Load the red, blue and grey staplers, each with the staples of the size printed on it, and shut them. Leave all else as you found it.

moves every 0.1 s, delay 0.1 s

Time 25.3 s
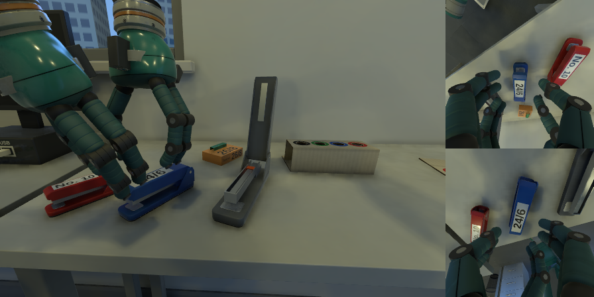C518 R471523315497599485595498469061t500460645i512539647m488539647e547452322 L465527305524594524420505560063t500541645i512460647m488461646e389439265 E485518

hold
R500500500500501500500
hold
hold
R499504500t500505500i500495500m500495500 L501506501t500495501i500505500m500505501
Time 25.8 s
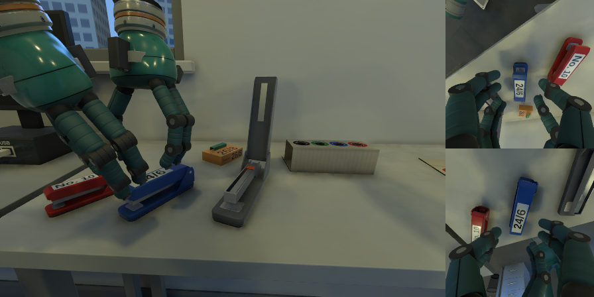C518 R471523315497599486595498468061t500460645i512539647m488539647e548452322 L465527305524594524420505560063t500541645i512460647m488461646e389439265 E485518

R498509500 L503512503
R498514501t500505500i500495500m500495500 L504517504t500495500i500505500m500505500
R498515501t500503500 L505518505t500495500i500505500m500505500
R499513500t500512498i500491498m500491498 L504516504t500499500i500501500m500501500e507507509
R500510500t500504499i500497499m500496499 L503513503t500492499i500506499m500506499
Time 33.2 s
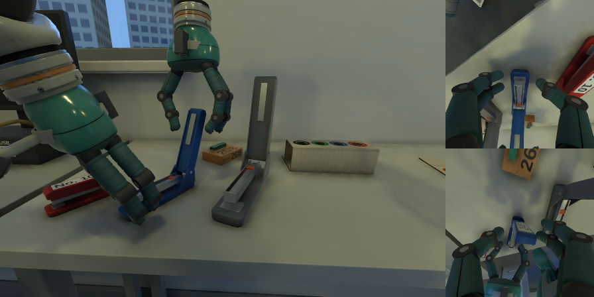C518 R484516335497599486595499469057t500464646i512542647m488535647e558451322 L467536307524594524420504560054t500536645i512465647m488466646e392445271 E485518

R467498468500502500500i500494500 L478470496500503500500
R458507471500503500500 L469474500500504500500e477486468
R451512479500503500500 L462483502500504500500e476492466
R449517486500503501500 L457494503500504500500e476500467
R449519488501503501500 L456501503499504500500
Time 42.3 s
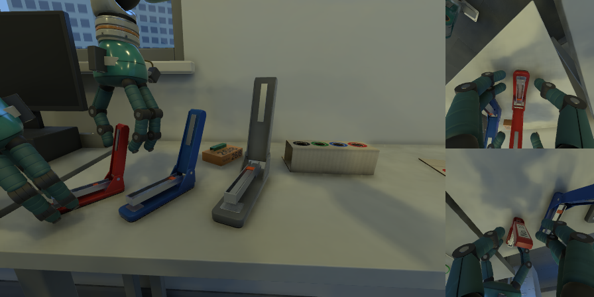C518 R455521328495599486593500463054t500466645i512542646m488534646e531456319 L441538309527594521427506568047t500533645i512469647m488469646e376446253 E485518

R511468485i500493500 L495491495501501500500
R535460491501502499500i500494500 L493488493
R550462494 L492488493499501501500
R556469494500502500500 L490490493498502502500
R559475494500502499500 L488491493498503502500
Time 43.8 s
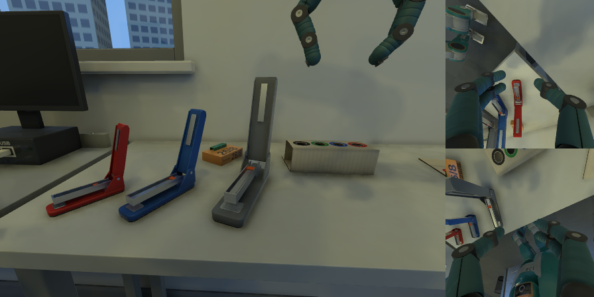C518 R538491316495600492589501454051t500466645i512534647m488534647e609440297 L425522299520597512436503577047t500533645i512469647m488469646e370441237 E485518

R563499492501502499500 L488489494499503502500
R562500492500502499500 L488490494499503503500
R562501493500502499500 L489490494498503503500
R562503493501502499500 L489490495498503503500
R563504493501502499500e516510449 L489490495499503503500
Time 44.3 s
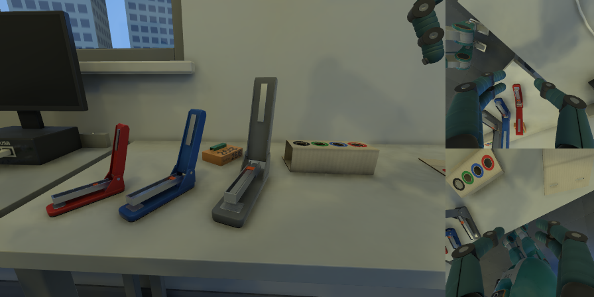C518 R573491312496600494587500451051t500466645i512534647m488534647e629444269 L418517296516598508441503580047t500533645i512469647m488469646e369440231 E485518

R563505493501502499500e512511452 L489490494499503503500
R563507493501502499500e507509457 L488490494498503503500
R562508493e504508462 L488490494498503502500
R562509493501501499500e501506467 L489491494499503502500
R561510494502502499500e500505472 L489491494499503503500
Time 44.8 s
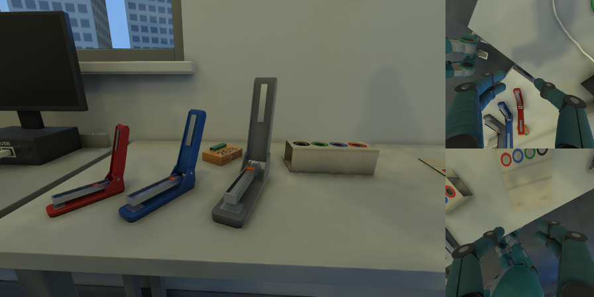C518 R611495308497600496585501447051t500466645i512534647m488534647e635450240 L411511292511599505446502584047t500533645i512469647m488469646e368439225 E485518

R561512494501502499500e499503479 L489490494499503503500
R562514494501502499500e499504484 L488490494499504503500
R561516493501502498500e499503487 L488491494498503503500
R560518493502502498500e500503493 L489490494498503503500
R560521494e501504500 L488490494499503503500
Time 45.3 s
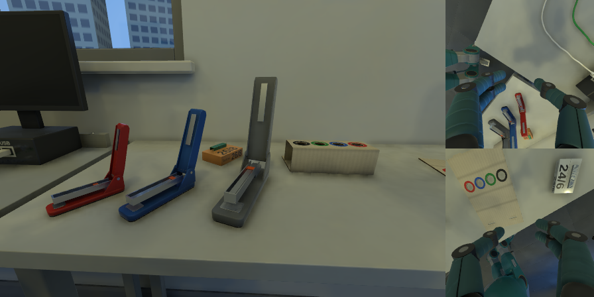C518 R641502305498600497583500444051t500466645i512534647m488534647e635452232 L406506289507600502450501587047t500533645i512469647m488469646e367439222 E485518

R559524495501502499500e501504505 L488491494499503503500
R556527495501502499500e502505511 L488492494499503503500
R553532495502502499500e503508514 L487493493499503503500
R548535497e502508517 L487494493499503502500
R537533498501501498500e502507518 L490496494499503502500
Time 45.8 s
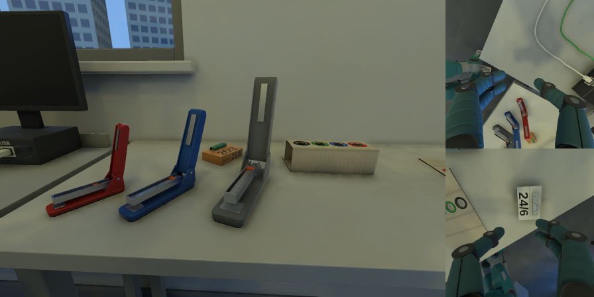C518 R673517301498600499581501441051t500466645i512534647m488534647e635455236 L399501286502600501455500590047t500533645i512469647m488469646e367440218 E485518

R524527500501501498500e501508513 L493499496
R511515501 L495500498
R503504501 L498500499500500501500
hold
hold
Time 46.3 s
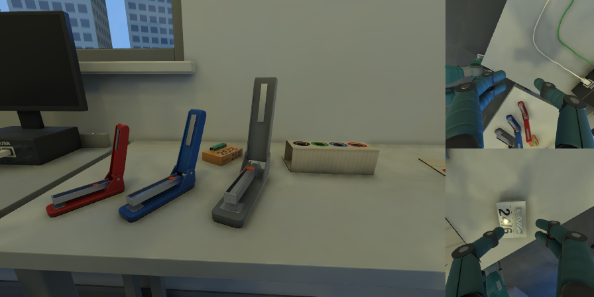C518 R682526301500600500580500440051t500466645i512534647m488534647e636458242 L396501284500600500457500590047t500533645i512469647m488469646e366440215 E485518

hold
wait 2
R500504501t500504500i500495500m500495500
R500508501t500511500i500488500m500488500
R499511501500499500500t500511500i500488500m500488500
R499511501t500511500i500488500m500488500
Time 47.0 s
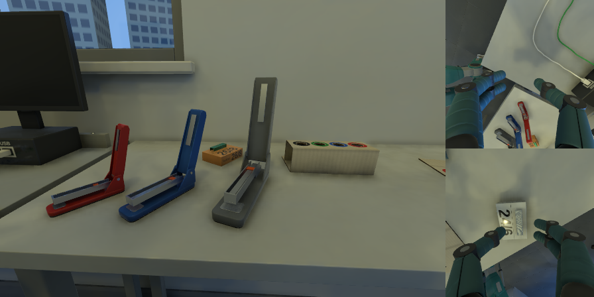C518 R682527301500600500580500440042t500470645i512529647m488529647e636458242 L396501284500600500457500590047t500533645i512469647m488469646e366440215 E485518

R500510501t500503499i500497499m500497499
R500508500t500512496i500490497m500490497
R500506500t500501500i500499500m500499500
R500504500t500510497i500492498m500492498
Rt500498502i500501501m500501501
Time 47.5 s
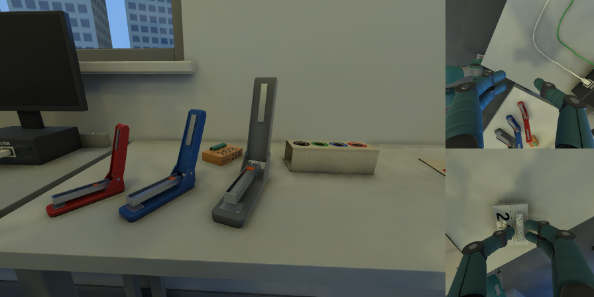C518 R681532301500600500581500441015t500484643i512516645m488516645e636459243 L396501284500600500457500590047t500533645i512469647m488469646e366440215 E485518

Rt500504499i500496499m500496499
Rt500512496i500490497m500490497
Rt500501500i500499500m500499500
Rt500496503i500501502m500501502
Rt500496504i500501503m500501503
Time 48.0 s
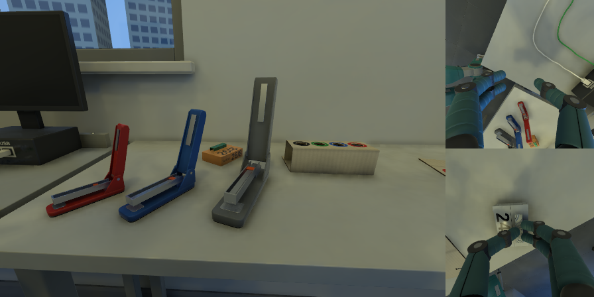C518 R682533301500600500581500441000t500492641i512510644m488509644e636459243 L396501284500600500457500590047t500533645i512469647m488469646e366440215 E485518

hold
Rt500503501i500496501m500496501
Rt500498500i500495500m500498500
Rt500502499i500498499m500498499
Rt500506498i500497498m500496498
hold
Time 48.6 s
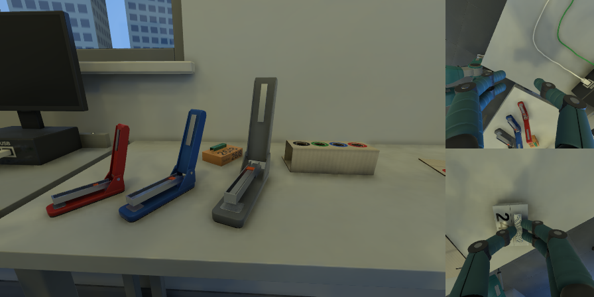C518 R682533301500600500581500441006t500486645i512510647m488510647e636459243 L396501284500600500457500590047t500533645i512469647m488469646e366440215 E485518

Rt500506498
Ri500497499m500497499
Rm500497499
Ri500497499m500497499
Rt500502499m500497499
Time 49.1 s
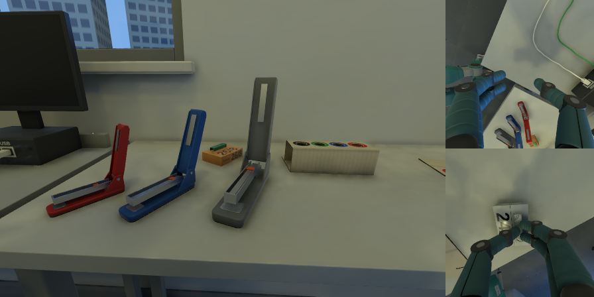C518 R682532301500600500581500441000t500492644i512507645m488507645e636459243 L396501284500600500457500590047t500533645i512469647m488469646e366440215 E485518

Rt500503499i500497499m500497499
Rt500504499m500496499
R500500500t500505498i500496499
R500498500t500506497i500496498m500495498
R500494500t500507497i500495498
R500488500m500494497
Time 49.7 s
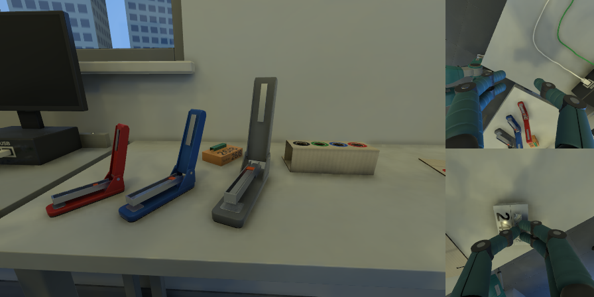C518 R681532301500600500581500441000t500492644i512507645m488506646e636459243 L396501284500600500457500590047t500533645i512469647m488469646e366440215 E485518

R500483500t500508496i500494497m500493497
R500480500
R501480500e500497499
R500483500
R500491500
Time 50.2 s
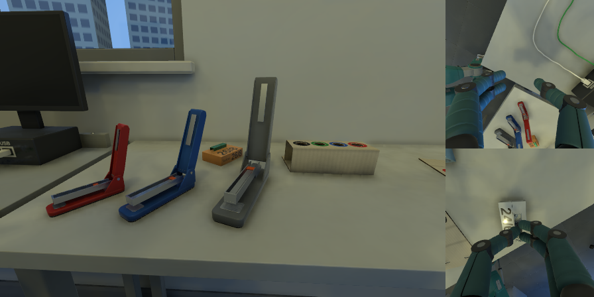C518 R682522301500600500581500441000t500492644i512506645m488506646e636456242 L396501284500600500457500590047t500533645i512469647m488469646e366440215 E485518

R500497500
hold
hold
R488495501
R475490502
R463485502e499498480
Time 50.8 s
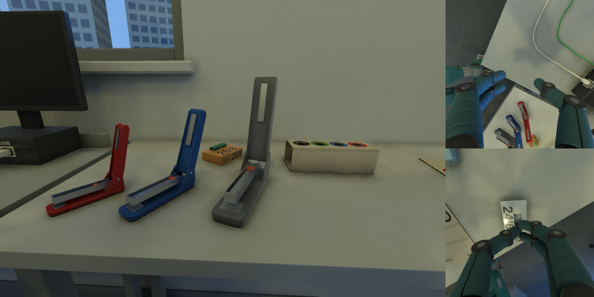C518 R679520302500600500581500441000t500492644i512506645m488506646e636456240 L396501284500600500457500590047t500533645i512469647m488469646e366440215 E485518

R453482503e498497479
R449482504499500501500e497496482
R448483503e498497488
R447485504e498497490
R447486504e499498496
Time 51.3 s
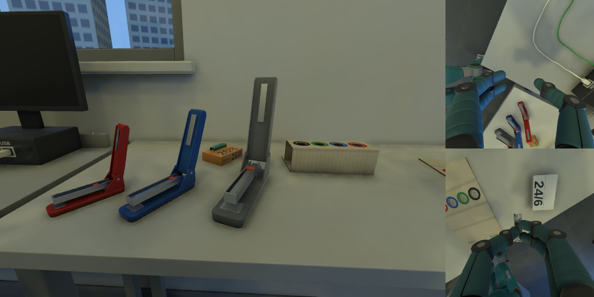C518 R652510303500600500581500441000t500492644i512506645m488506646e634453229 L396501284500600500457500590047t500533645i512469647m488469646e366440215 E485518

R447487504499499501500e500499501
R447489504e500498504
R446491504e501498506
R446491504e501497512
R447492504e501496517
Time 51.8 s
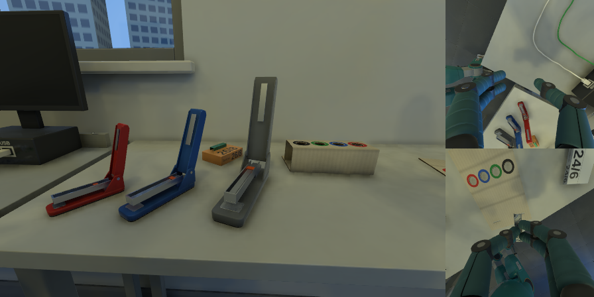C518 R626505305500600499581500442000t500492644i512506645m488506646e634452231 L396501284500600500457500590047t500533645i512469647m488469646e366440215 E485518

R446494504499500501500e501495522
R446495504e501495526
R447497504e500496530
R447498504
R446499505499500501500
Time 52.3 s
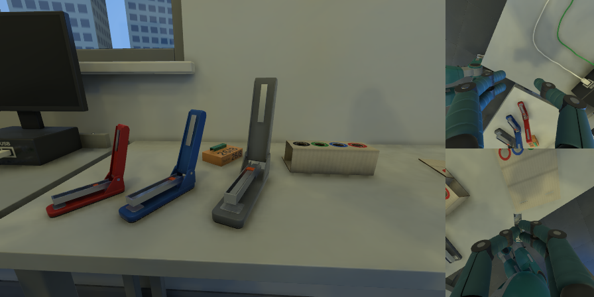C518 R596501307499600499582500442000t500492644i512506645m488506646e635450243 L396501284500600500457500590047t500533645i512469647m488469646e366440215 E485518

R446500505
R446501504
R447503504500499500500
R447504504
R447505505
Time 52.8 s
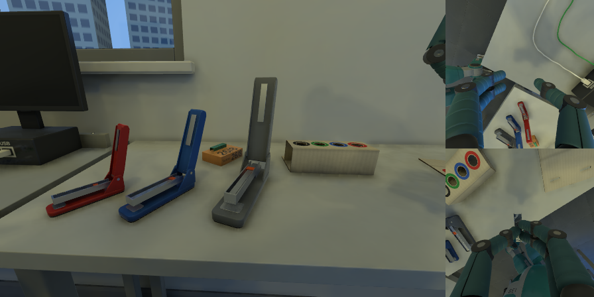C518 R563502309499600498582500443000t500492644i512506645m488506646e627444274 L396501284500600500457500590047t500533645i512469647m488469646e366440215 E485518

R447507505
R447508505e463494550
R446509505e459493547
R447510504e456496543
R448512504e453502540
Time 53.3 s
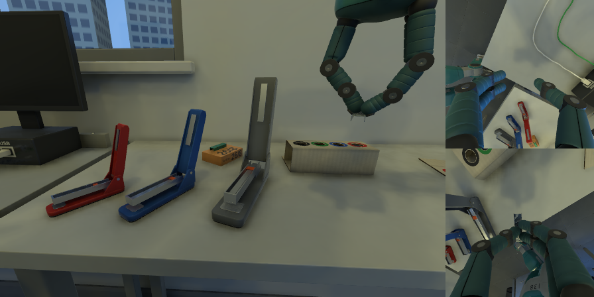C518 R537506311498600498582500443000t500492644i512506645m488506646e611442296 L396501284500600500457500590047t500533645i512469647m488469646e366440215 E485518

R448513505e452502535
R448515505
R448517504500499501500
R449518504
R449519505
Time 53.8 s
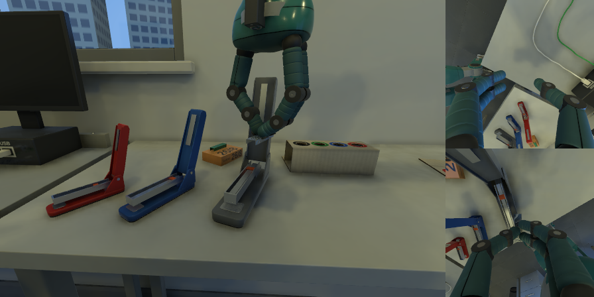C518 R508513313498600497582500443000t500492644i512506645m488506646e584444315 L396501284500600500457500590047t500533645i512469647m488469646e366440215 E485518

R450520504e448509513
R451522504
R453522504500500501500
R461520503
R471515503
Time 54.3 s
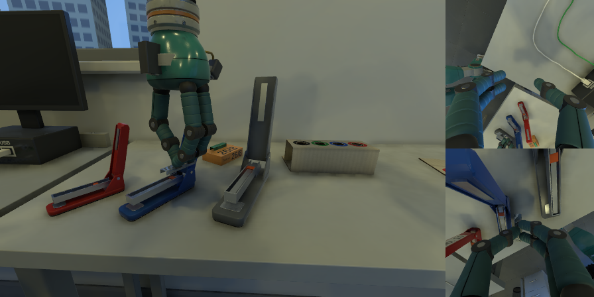C518 R480525315498600496583500444000t500492644i512506645m488506646e556451322 L396500284500600500457500590047t500533645i512469647m488469646e366440215 E485518

R485508501
hold
hold
hold
hold
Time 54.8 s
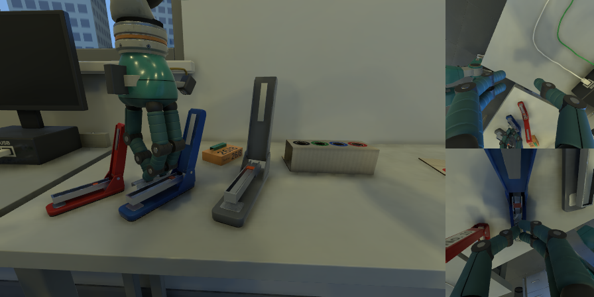C518 R473529315497600496583500444000t500492644i512506645m488506646e548454322 L396500284500600500457500591047t500533645i512469647m488469646e366440215 E485518

hold
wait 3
R499501500
R499502500
R500503500500501500500
R500503501
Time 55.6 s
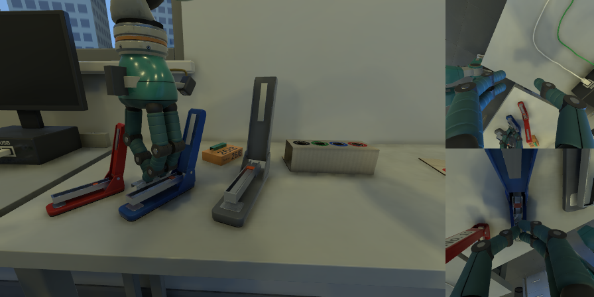C518 R472529315497600496582500443000t500492644i512506645m488506646e548454322 L396500284500600500457500590047t500533645i512469647m488469646e366440215 E485518

R499502500
R499501500
hold
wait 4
R501500500
hold
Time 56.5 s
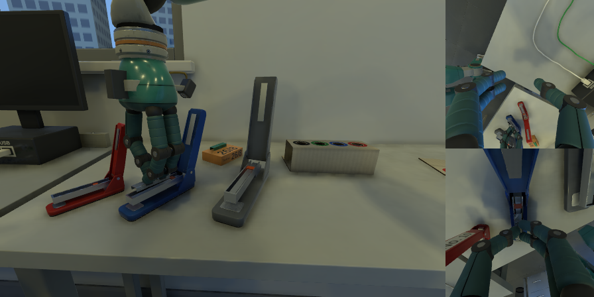C518 R472530315497600496582500443000t500492644i512506645m488506646e548455322 L396500284500600500457500590047t500533645i512469647m488469646e366440215 E485518

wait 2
R500501500
R500502500
R500503500
hold
R500502500
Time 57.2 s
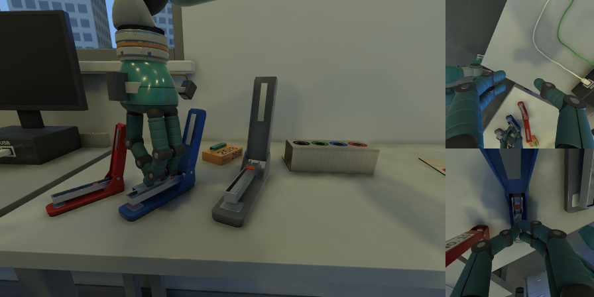C518 R472531315497600496582500443000t500492644i512506645m488506646e548455322 L396500284500600500457500590047t500533645i512469647m488469646e366440215 E485518

R500502500
R500503500
R500503500
hold
hold
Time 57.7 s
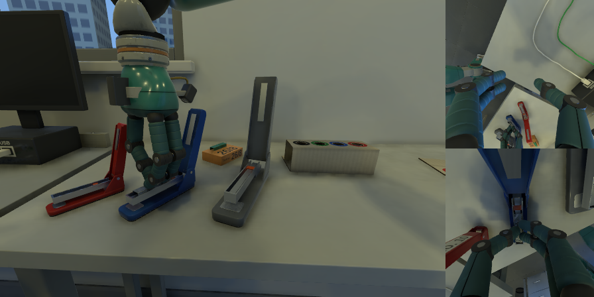C518 R472532315497600496582500443000t500492644i512506645m488506646e548456322 L396500284500600500457500590047t500533645i512469647m488469646e366440215 E485518

hold
R500499500t500504498i500498499m500498499
Rt500495500i500506500m500506500
Rt500488501i500512501m500512501
Rt500487502i500512502m500512501
R500499500m500508501
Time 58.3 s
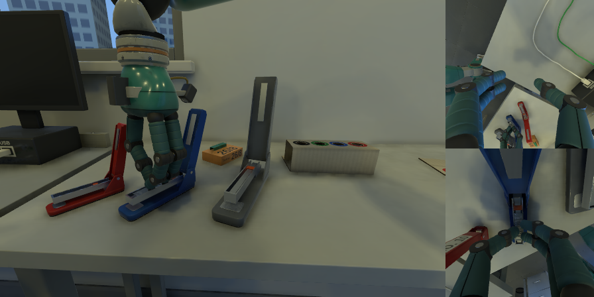C518 R472532315497600496582500443006t500488644i512511645m488511646e548456322 L396500284500600500457500590047t500533645i512469647m488469646e366440215 E485518

R500496500t500497501
R500494500
R500495500
hold
hold
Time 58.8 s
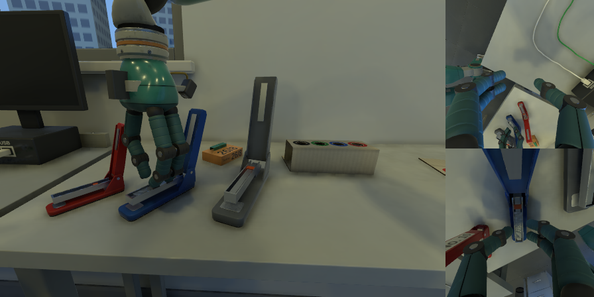C518 R472530315497600496582500443022t500480646i512519647m488519646e548455322 L396500284500600500457500590047t500533645i512469647m488469646e366440215 E485518

hold
R502489504500501499500t500506500i500494500m500495500
R504476509
R507464514502501499500t500506500i500494500m500495500
R509457516502501498500t500506500i500494500m500495500e508474495
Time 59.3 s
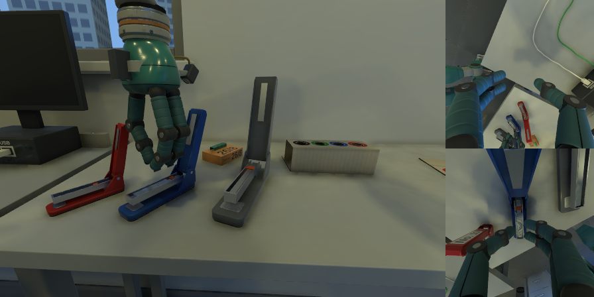C518 R474523318498600496582500442013t500485646i512514647m488515647e549452322 L396500284500600500457500590047t500533645i512469647m488469646e366440215 E485518

R510454519502501498500t500506500i500494500m500495500
R513457523t500506500i500494500m500495500
R520469530501500499500t500506500i500494500m500495500
R526482537m500495500
R530494541t500502499i500498499m500499499
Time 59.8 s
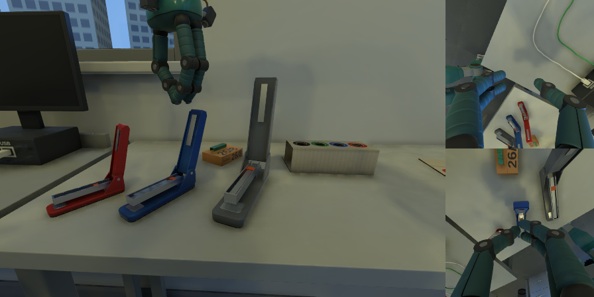C518 R482502331500600500581500441000t500494646i512506647m488508647e556442320 L396501284500600500457500590047t500533645i512469647m488469646e366440215 E485518

R529503540t500505498i500495498m500496499
R522518529t500508496i500493497m500494498
R513531517t500513493i500489495m500490496
R504530506t500504498i500496498m500497499
R497519497t500501500i500499500m500501500
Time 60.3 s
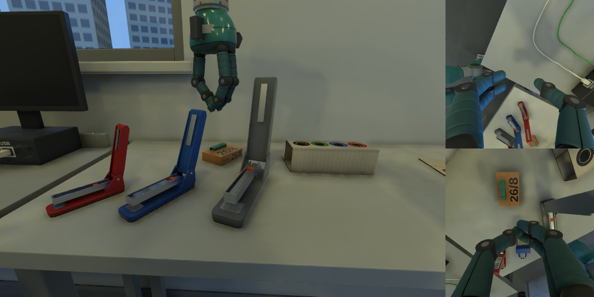C518 R494510347500600500581500441000t500497644i512503646m488504646e564447321 L396501284500600500457500590047t500533645i512469647m488469646e366440215 E485518

R488506484m500501500
R481497475e489492499
R479492471t500501499i500498499
R479492470
R479496471m500499500
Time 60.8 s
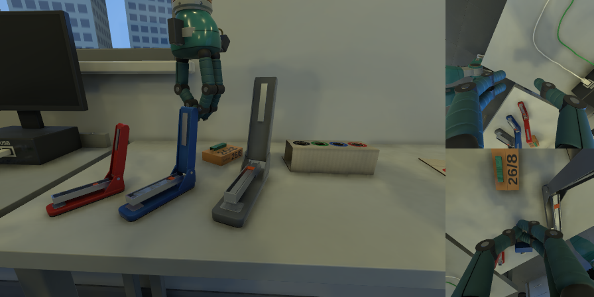C518 R486511336500600500581500441000t500496645i512504647m488506646e560446321 L396501284500600500457500590047t500533645i512469647m488469646e366440215 E485518

R479500472t500502499i500498499
R480505473i500497499m500498500
R481511474i500498499m500499499
R483517477
R485521479
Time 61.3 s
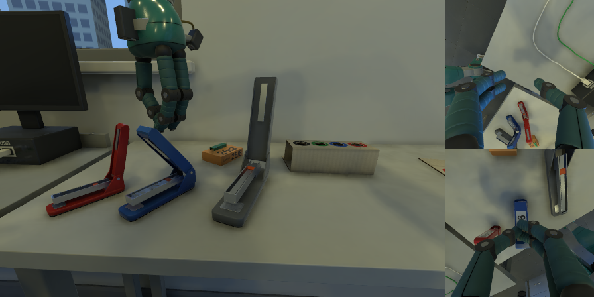C518 R475514321500600500581500441000t500496645i512504647m488505646e551446321 L396501284500600500457500590047t500533645i512469647m488469646e366440215 E485518

R487525482t500503499m500499500
R490527486
R493523491
R496515495t500502499
R499507498
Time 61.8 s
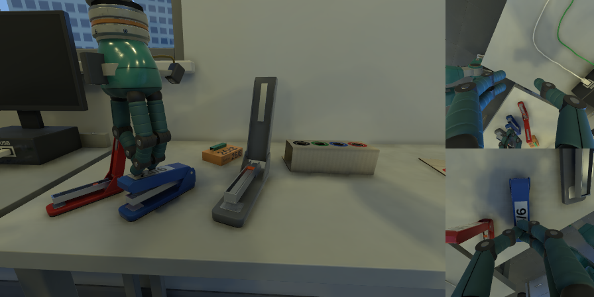C518 R469527313500600500581500441000t500496645i512504647m488505646e542453321 L396501284500600500457500590047t500533645i512469647m488469646e366440215 E485518

hold
hold
hold
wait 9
R500498500
R500487500t500500499i500500499m500501500
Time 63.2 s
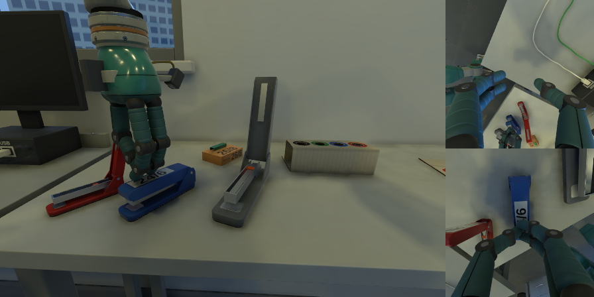C518 R469527313500600500581500441000t500496645i512504647m488505646e543453321 L396501284500600500457500590047t500533645i512469647m488469646e366440215 E485518

R500474499t500493500i500506500m500506500e501484498
R501461495t500486500i500513500m500512500e502476495
R503455490t500485501i500514501m500512501e505473494
R505466486
R505479485i500505500
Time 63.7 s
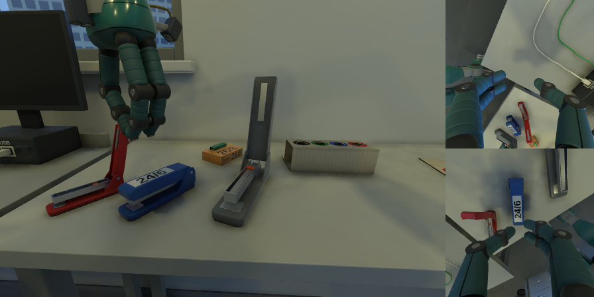C518 R470510310500600500581500441017t500482645i512516647m488516647e544444320 L396501284500600500457500591047t500533645i512469647m488469646e366440215 E485518

R503492490t500499500m500502500
hold
R500500500
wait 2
B499497501
B496493504
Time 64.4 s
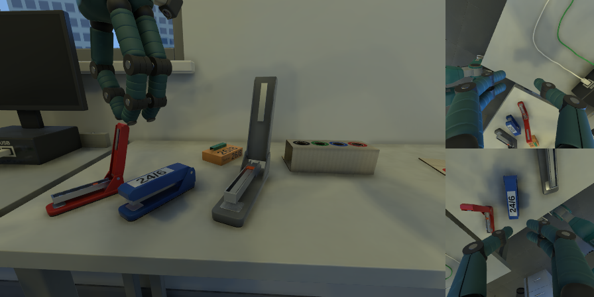C518 R471506307500600500581500441022t500480645i512519647m488519647e545440319 L396500284500600500457500590047t500533645i512469647m488469646e366440215 E485518

B493488507
B491483510
R501500499 B489478513
B487474515
B485471517
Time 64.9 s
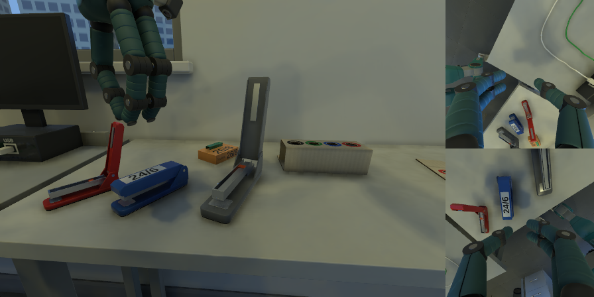C518 R471507307500600500581500441022t500480645i512519647m488519647e546440319 L396501284500600500457500590047t500533645i512469647m488469646e366440215 E485518

B483468518
B482465520
B482464521
B482463521
B481463521
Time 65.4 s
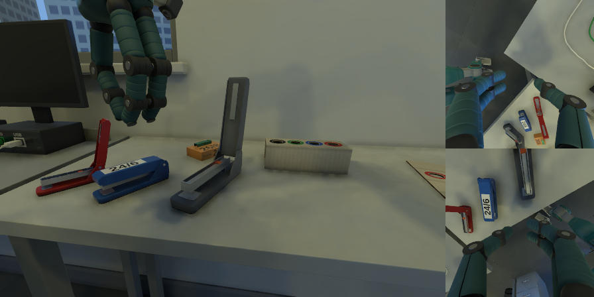C518 R471507307500600500581500441022t500480645i512519647m488519647e547440319 L396500284500600500457500590047t500533645i512469647m488469646e368440214 E485518

B481464521
B482465520
B483467519
B485470517
B486473516
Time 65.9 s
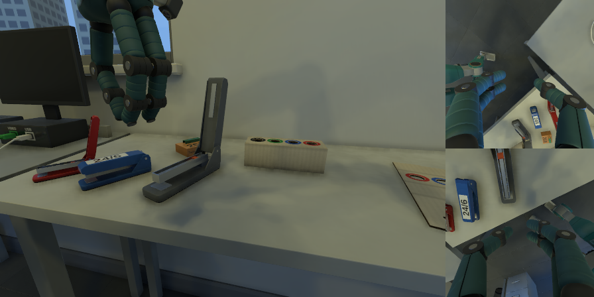C518 R471507307500600500581500441022t500480645i512519647m488519647e546440319 L396500284500600500457500590047t500533645i512469647m488469646e368440214 E485518

B488477514
B490481511
B493486508
B495491505
hold
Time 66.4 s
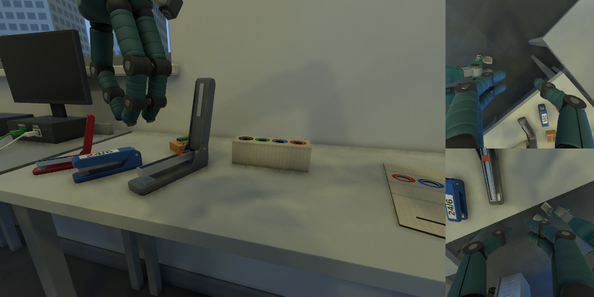C518 R471506307500600500581500441022t500480645i512519647m488519647e545440319 L396500284500600500457500590047t500533645i512469647m488469646e366440215 E485518

hold
hold
hold
hold
hold
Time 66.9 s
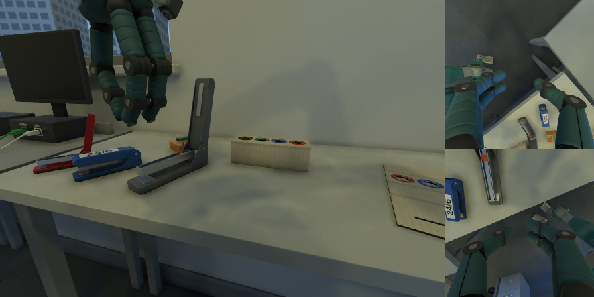C518 R471507307500600500581500441022t500480645i512519647m488519647e546440319 L396501284500600500457500590047t500533645i512469647m488469646e366440215 E485518

hold
hold
E487500
E462500
E437500
E427500
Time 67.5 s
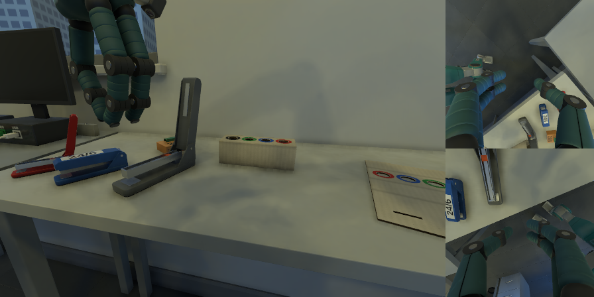C518 R465507304500600500586500449022t500480645i512519647m488519647e537440322 L391500275500600500450500587047t500533645i512469647m488469646e368440204 E480518

E439500
hold
hold
hold
hold
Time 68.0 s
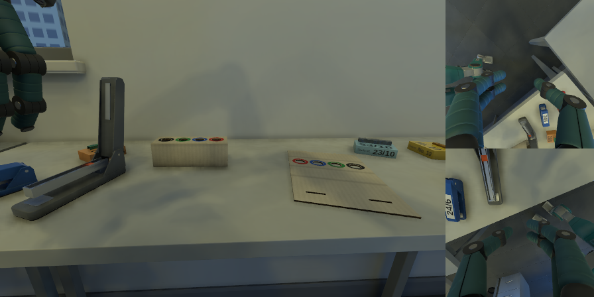C518 R446507293500600500596500471022t500480645i512519647m488519647e513440329 L383500247500600500430500571047t500533645i512469647m488469646e377440172 E466518

hold
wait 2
R512500506500504500500t500498500i500502500m500502500
R525500513500508500500
R538500520500512500500t500498500m500502500
R546500524500515500500
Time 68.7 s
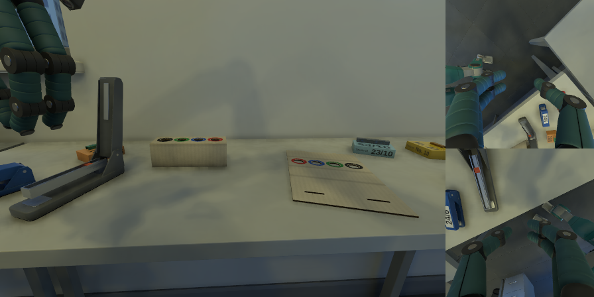C518 R453507297500600500593500464025t500478645i512521647m488520647e518440331 L383501247500600500430500571047t500533645i512469647m488469646e378440172 E466518

R550501526500517500500
R550501527500517499500e556497507
R550501527500517499500
R549500526500516500500
R549501526500516500500
